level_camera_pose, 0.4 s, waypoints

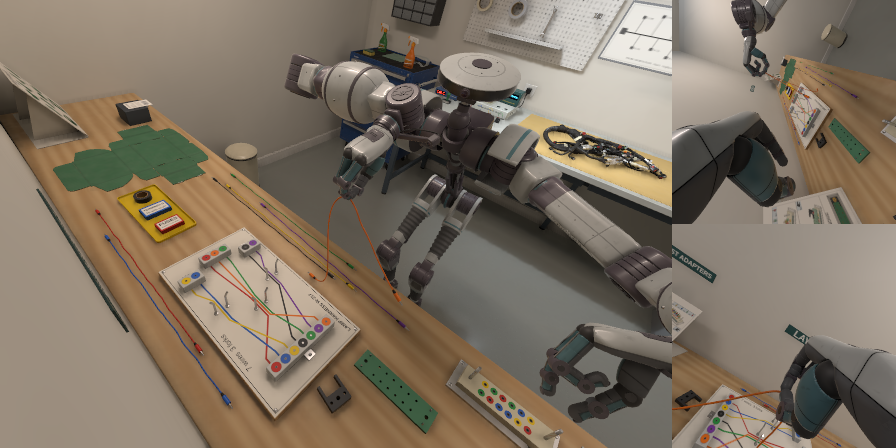R 69 406 538, -29 91 -31, -62 -42 -66, 0, tips 24 50 134, 28 65 136, 9 56 79. L 393 450 157, -48 79 -37, 72 12 -68, 10, tips 22 -37 153, 24 -79 154, 9 -54 93. Base. Camera 777, 7 67 74, 99 -11 0
R517602385471591469438458434000t500500500i500500500m500500500 L598612289452579463572512432010t500500500i500500500m500500500 B500500500

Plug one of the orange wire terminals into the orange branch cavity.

R498595404475593474436464433000t504523485i505480485m500501500 Lm501500500
